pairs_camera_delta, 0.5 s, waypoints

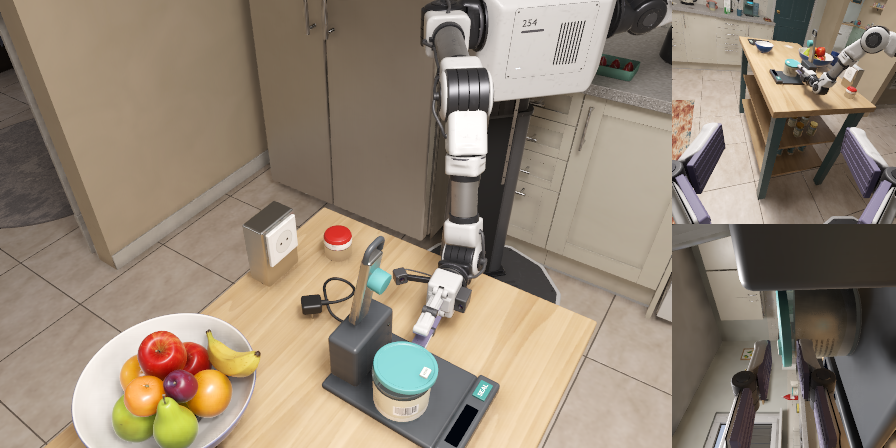R 147 188 987, -47 55 -69, 2 79 62, 22. L 926 -270 1089, -82 47 -31, -56 -62 54, 96. Camera 868, -4 -77 -63

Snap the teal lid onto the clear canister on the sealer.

R: position x=+0 y=-1 z=-1 rotation rx=-0.2 ry=+0.2 rz=-0.3 grip=-20 | L: position x=+0 y=+0 z=+0 rotation rx=+0.0 ry=+0.0 rz=+0.0
